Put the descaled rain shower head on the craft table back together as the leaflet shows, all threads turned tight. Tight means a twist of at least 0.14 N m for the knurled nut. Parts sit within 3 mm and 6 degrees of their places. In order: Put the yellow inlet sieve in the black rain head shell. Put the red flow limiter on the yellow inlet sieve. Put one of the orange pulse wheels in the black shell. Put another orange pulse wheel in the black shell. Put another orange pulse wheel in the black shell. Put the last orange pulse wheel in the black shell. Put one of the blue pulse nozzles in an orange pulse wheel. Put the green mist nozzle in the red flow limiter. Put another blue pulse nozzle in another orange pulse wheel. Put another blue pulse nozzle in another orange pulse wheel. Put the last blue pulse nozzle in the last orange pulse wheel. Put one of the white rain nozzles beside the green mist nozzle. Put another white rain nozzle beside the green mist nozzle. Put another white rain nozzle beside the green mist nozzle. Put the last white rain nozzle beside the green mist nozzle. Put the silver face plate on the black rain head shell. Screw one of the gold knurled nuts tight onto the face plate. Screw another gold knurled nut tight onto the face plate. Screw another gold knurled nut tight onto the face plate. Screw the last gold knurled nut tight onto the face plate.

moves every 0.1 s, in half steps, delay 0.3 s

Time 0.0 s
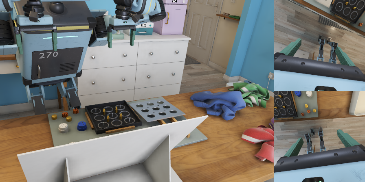C526 R415571466501600500417501444110e343534445 L490578525499600500417500445110e533541586

hold
B501502499
B505506497
B509511494
B514517491
B518523488
B522527485
B524530484
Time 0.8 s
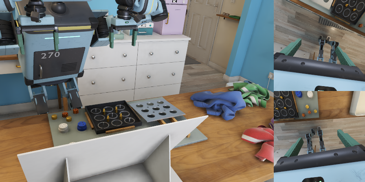C526 R418571466501600500416501446110e345534445 L493578523499600500416500446110e536541585

B526533483
B528535481
B528535480
B528535481
B527534482
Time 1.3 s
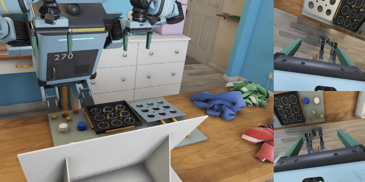C526 R432571462501600500413501451110e357534446 L511578516499600500413500451110e556541575

B525531483
B523528485
B519524487
B515519490
B511514492
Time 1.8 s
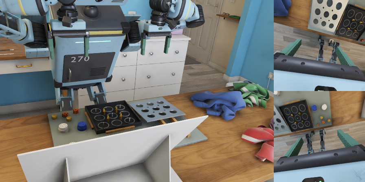C526 R448571457501600499410500457110e372534447 L530578505499600501410499457110e579541561

B507508496
hold
hold
hold
hold
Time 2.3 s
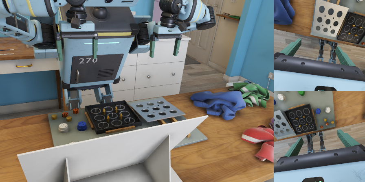C526 R455571455501600499409500459110e380534446 L539578500499600501409499459110e591541553

hold
hold
hold
hold
E491511
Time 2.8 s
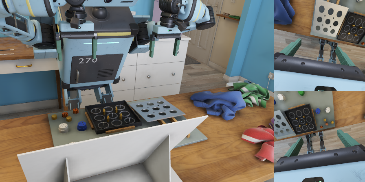C526 R454571455501600499409501459110e380534446 L538578500499600501409500459110e591541553

E475532
E459552
E457555
E469539
hold
hold
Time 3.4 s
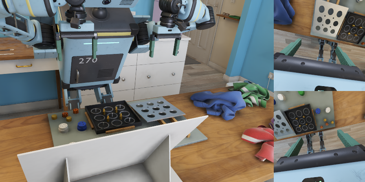C526 R454571455501600499409501459110e380534446 L538578500499600501409500459110e591541553

hold
hold
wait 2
R506506487500500500492 L504504486500488500492
R515512472500500500479 L507510468500474500479
R525526450 L514522445500462500500
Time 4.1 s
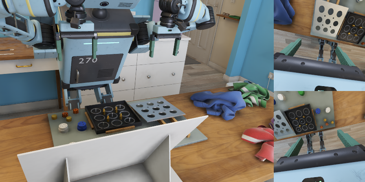C526 R454571455501600499409501459110e380534446 L538578500499600501409500459110e591541553

R534538432500500500480 L518532425500452500485
R539550421e539524482 L522540411500448500500
R540556419499500502486e538524484 L523546409498450499487
R538558420e540526485 L524550412498450499500
R539562423498500499487 L524554412498450499486
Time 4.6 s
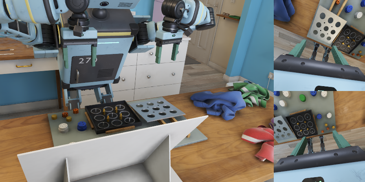C526 R459576445501600500409501459076e384538443 L541582489499600501423500436076e589541547

R538564425 L522556411498450499500e477514444
R538568425498500499488 L521560413498450499488e473514442
R536570428 L520560415498450499500e472520444
R535574430 L521566418498448499500e471528443
R534576434 L520570421498448499500e467532442
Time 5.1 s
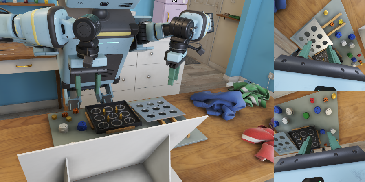C526 R469590425500600500409500459050e396546439 L546594467499600501457500410049e584545532

R532580438 L518572425498450499500
R526582446 L516574435498450499500
R521582457 L513576447498450499500
R513562475 L508560466498458499500
R507540490 L503538484498468499500
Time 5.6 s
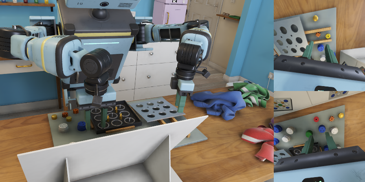C526 R479610407500600501409500460038e410558437 L552612445500600501503501400038e575552516

R502518496499498502500 L500518496498482499500
hold
hold
R500500500
L500504500
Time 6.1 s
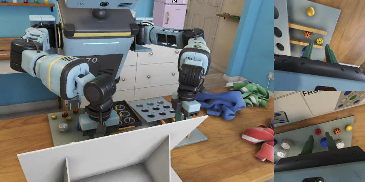C526 R483627399500600500409500459038e417566437 L554628435500600501540501409038e571560509

L501520498
L501536498e497512497
L499540497
L499536497
L500524500
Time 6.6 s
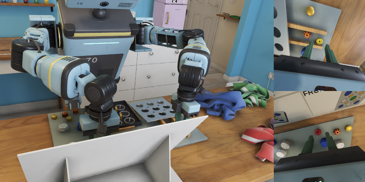C526 R483627399499600500409499459038e417566437 L554629435500600500540500409038e571561509

L500514500
L500506500
hold
hold
L502500501500500500474
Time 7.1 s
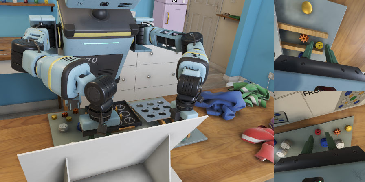C526 R483627399499600500409500459038e417566437 L554637435500600500540500409038e570565508

hold
L500500500
hold
L500496500
L500484500
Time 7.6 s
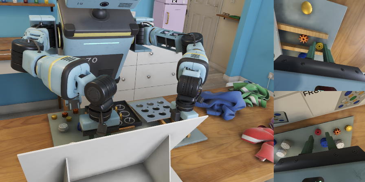C526 R483627399499600500409500459038e417566437 L554638435500600500540500409023e570565508

L497470501
L487450505500508500500
L473436512500518500500e503460508
L444448523500526500500
L417474535500530500500
L403490540502534501500
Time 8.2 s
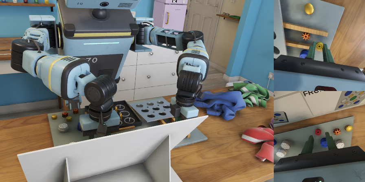C526 R483627399499600500409500459038e417566437 L553631435500600500538500408023e571562509

L402492538502534501500
L402498539502534501500e483488488
L401502541500536500500e477486483
L403504540500534500500e475488482
L402504538502534501500
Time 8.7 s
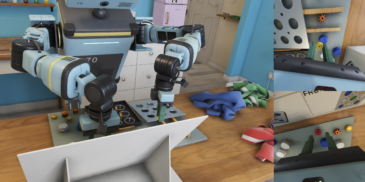C526 R483627399499600500409500459038e417566437 L532623444500600500511500401023e570556510

L402508538502534501500
L403512540502534501500
L409516538500534500500
L417522533500534500500e454506471
L442524522499528502500e464508477
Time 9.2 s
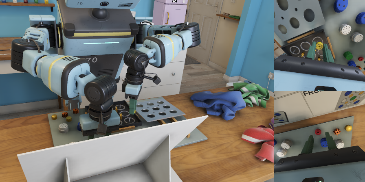C526 R483627399499600500409500459038e417566437 L505624455501600500478500402023e562553504

L468522512499522502500
L487514505
R502504501500500500500
R500500500
hold
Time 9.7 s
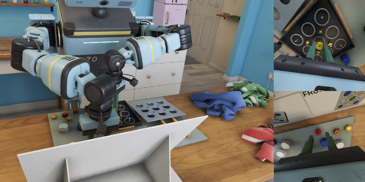C526 R483626398500600500409500459038e417565438 L487629462500600500452500412023e553555497

hold
L503502499
L505504498
L503508499
L500510500
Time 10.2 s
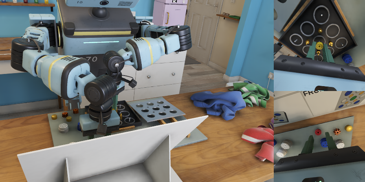C526 R483627399500600500409500459038e417566437 L487630462500600500451500413023e553556497

L500512500
L500510500
L500510500
L500510500
L500510500
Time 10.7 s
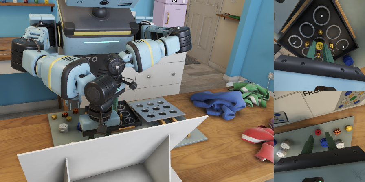C526 R483627399500600500409500459038e417566437 L487633462500600500451500413023e553557497

L500510500
hold
hold
hold
R504516502
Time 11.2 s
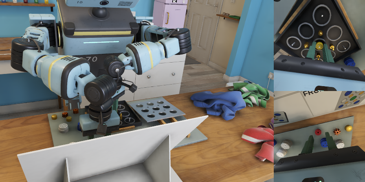C526 R483627399500600500409500459038e417566437 L487635462500600500451500413023e553559497

R506532501
R504538500
R503532499
R500522500
R499512502
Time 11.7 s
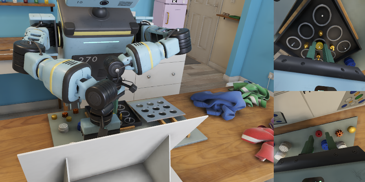C526 R484631399499600500409500459038e418568438 L487635462500600500451500413023e553559497

R500504500
hold
R500500500500500500474 L500502500500502500510
hold
R500500500 L500500500
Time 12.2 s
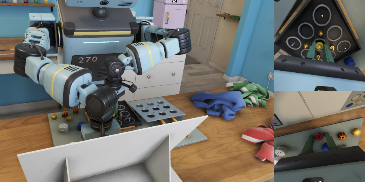C526 R484635399500600500409500459038e419570438 L487635462500600500451500413023e553559497

hold
L500498500
L500484500
R500498500 L503468499
R500486500 L519452496500506500500
R500470504 L541446492501512498500
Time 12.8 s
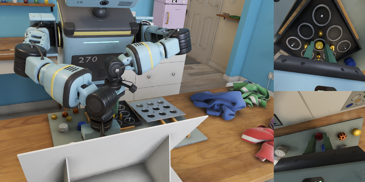C526 R484635399500600500409500459023e419570438 L487635462500600500450500413033e553559497

R502456525 L572460486503520499500e543480530
R504450550 L597482479502524501503e556494540
R506458575 L609496476500526500500
R506476595 L611502477500526500503
R506480599 L607498475500526500500
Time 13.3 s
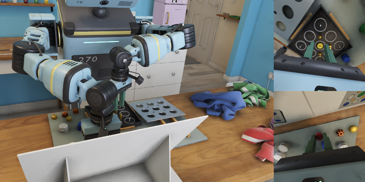C526 R484630401500600500409500459023e417567438 L496624460500600500443500418033e559554501

R507490604e490492498 L609502476501526498500e542508538
R506496605e491486500 L610506479501526498500e535506535
R506500605e499484502 L608506478500526500500
R508502604501500498500 L605508476500526500500
R507510604 L594516480501526498500
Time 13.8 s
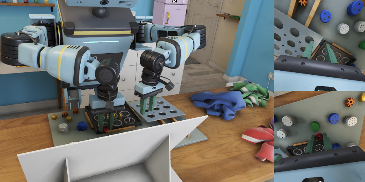C526 R485623422500600499409499459023e410561437 L522624455499600500426500432037e573556513

R507514597 L570516485499522497500
R507520588 L543514491498516499500
R504524561 L518510495500510500500
R501524533
R500514511
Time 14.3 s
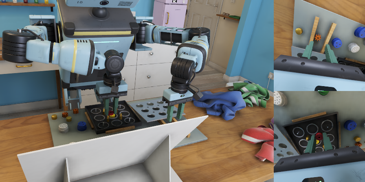C526 R487624453500600499409500459023e412559437 L551627449500600500412500453037e580560519

hold
hold
hold
R501502503
R502504505
R503508503
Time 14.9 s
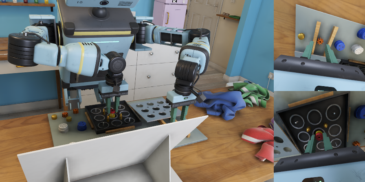C526 R487629462500600500409500459023e415561437 L554628448500600500410500457037e580561519

R500510500
R500510500
R500510500
R500510500
R500508500
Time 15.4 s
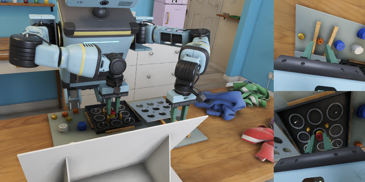C526 R487630463500600500409500459023e416562437 L554628448500600500410500457037e580561519

R500504500
R500502500
hold
hold
L500504500500466500500
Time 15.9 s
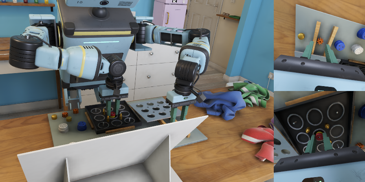C526 R487632463500600500409500459023e416563437 L554628448500600500410500457037e580561519

L498506499500430500500e499494502
L499508497500416500500
L499506497500418500500
L498508499498416499500e498494499
L500506500497416501500
L501506498499416502500
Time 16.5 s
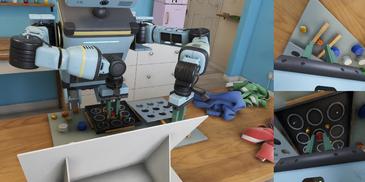C526 R487632463500600500409500459023e416563437 L553629448500600500434500425037e580561519

L501508498500418500500
L498508499500418500500e498496499
L498510499500424500500e495492496
L499516497500452500500e497504497
L498522499500484500500e499510497
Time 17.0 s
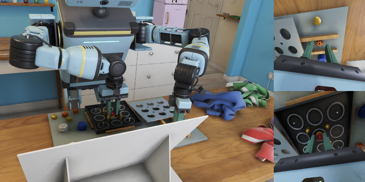C526 R487632463500600500409500459023e416563437 L553632447500600500514500401037e579561518

Re502496501 L499520502
R500502500500500500510 L500510500498500499475
R500502500500500500509
hold
hold
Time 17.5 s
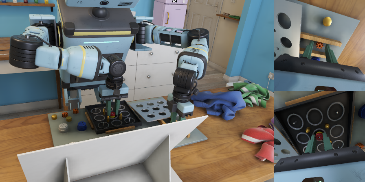C526 R487632463500600500409500459025e416563437 L553636447500600500543500410037e578561517

R500496500
R500482500 L500488500
R500466496 L497476501500502500500
R495452478500506500500 L479460504500508500500
R487448455500516500503 L457454507502518501500
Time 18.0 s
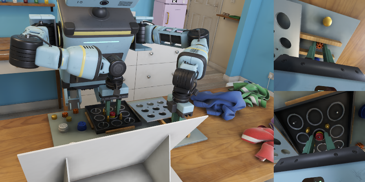C526 R487632463500600500409500459032e417563438 L553636447500600500543500410023e579562517

R476464426500524500500 L432464511502528501500
R469486403500528500500 L413480514500534500500
R465500391500528500500e454500495 L406490515500536500500e473486473
R465502391500530500500 L406494515500536500500
R467502391500530500500 L405498517502536501500
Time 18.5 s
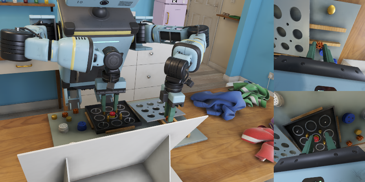C526 R484621451500600500404500471035e410558437 L542627449500600500528500404023e577557517

R467504391497530501503 L405504517502536501500
R467506391497530501500 L410510515500536500500
R467508391500528500500 L422514513500534500500e465500471
R467510396500528500500 L446516509500530500500
R470512404497530501500 L470516504500522500500
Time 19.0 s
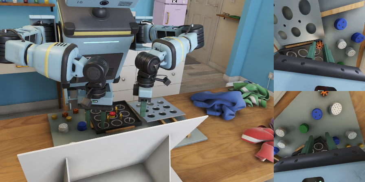C526 R476622424500600500400500496038e401559436 L518626453500600500497500400023e569556509

R479516429497526501500 L487508501499512502500
R489518460497518501500
R497510481
R501502494498504499500
R500500500e500494500
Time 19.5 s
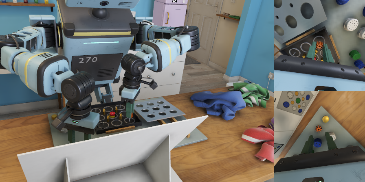C526 R468625397500600501403500524038e402564436 L505629455500600500473500404023e563557503

R499500502500500500500e500494500
Re503498499
hold
hold
L500502500
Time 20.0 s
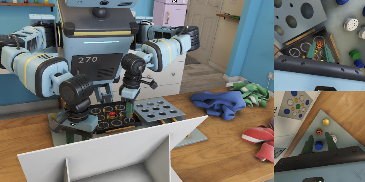C526 R468626395500600500404500527038e403564436 L505629455500600500474500404023e563557504

L502504501
L502504501
L500506500
L500510500
L500510500
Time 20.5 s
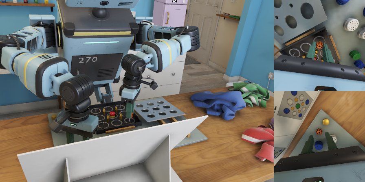C526 R468626395500600500404500527038e403564436 L506630455500600500474500404023e563557504

L500510500
L500510500
L500510500
L500510500
L500510500
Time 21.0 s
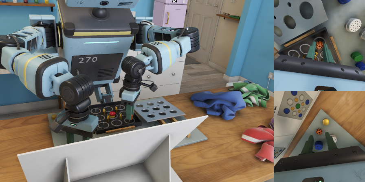C526 R468626395500600500404500527038e403564436 L506632455500600500474500404023e563558503

L500510500
L500510500
hold
hold
R499516497
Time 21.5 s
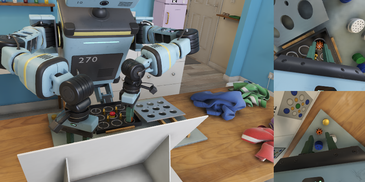C526 R468626395500600500404500527038e403564436 L506634455500600500474500404023e563560503

R497532497
R499536497
R500530500
R500520500
R498512499
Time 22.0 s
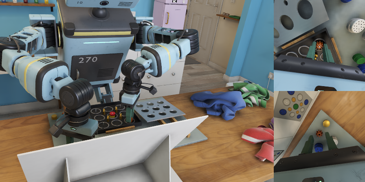C526 R467630395500600500404500527038e403566436 L506635455500600500474500404023e563560503

hold
R500502500
R500500500500500500474 L500500500500500500510
hold
hold
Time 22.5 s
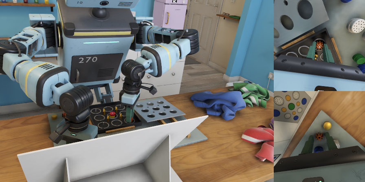C526 R467634395500600500404500527038e403568436 L506635455500600500474500404023e563560503

hold
R500498500500498500500 L500498500
R500488500500492500500 L501486498
R503474503500486500500 L506470496500500500503
R507460523500478500500 L531458483500496500500
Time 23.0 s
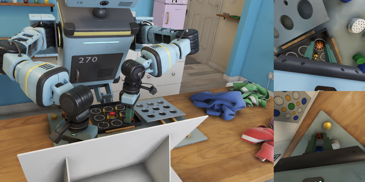C526 R467634395500600500404500527023e403568436 L506635455500600500474500404033e563560503

R514456548500472500500 L562456468500492500507
R520464572500470500500e490486498 L582466458500490500500e522484520
R525480588502470501500e488480501 L591482453500488500503
R526492595502470501500e495480502 L592498451500486500500
R527496597502472501500e499486502 L585510457500486500500
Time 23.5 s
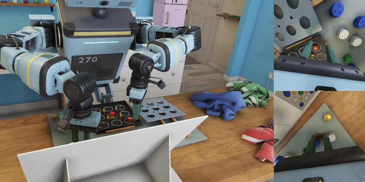C526 R469625402500600499400500508023e401564436 L515626450500600500477500403043e566557505

R530498596503472499500e508488501 L562514468500488500500
R528504595503470499500 L534520482501490498500
R525508592502470501500 L512512492
R523512582500472500500
R516516557500476500500 L500500500
